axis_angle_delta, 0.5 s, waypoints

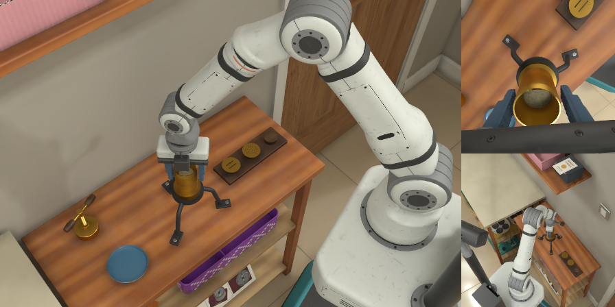R 523 149 168, 0 0 -100, -87 -50 0, 62. Base. Camera 55 685 1221, 32 -49 -81, -84 -55 1

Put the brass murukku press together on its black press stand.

position: 0.0 0.0 0.0; rotation: -0.22 0.44 0.87 0.1; gripper: 4.5
base: 0.0 0.0 0.0
